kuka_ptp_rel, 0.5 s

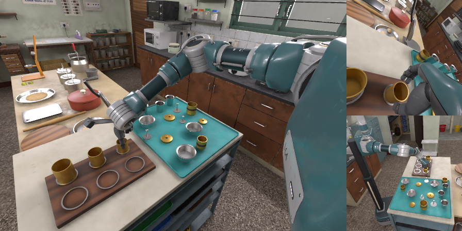R joints 85 30 -117 89 -131 76 -60, 603 -148 78, 0 0 -100, 71 -71 0, 54, tips 16 12 124, 24 81 126, 7 81 126, -10 42 57, -22 41 52. Torso joints 845. Base. Camera 207 234 559, 33 -76 -56, -90 -43 5

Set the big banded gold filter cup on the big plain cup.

PTP_REL {A1 3.86, A2 15.95, A3 -2.54, A4 10.77, A5 -3.73, A6 -2.99, A7 -3.84}
GRIP(69.1)
SET_thumb({thumb_x 0.0, thumb_y -2.2, thumb_z 0.0})
SET_index({index_x -0.9, index_y 2.8, index_z 0.1})
SET_middle({middle_x 0.0, middle_y 2.3, middle_z 0.0})
SET_ring({ring_x 0.1, ring_y -1.0, ring_z 5.2})
SET_little({little_x 0.4, little_y -1.2, little_z 5.0})
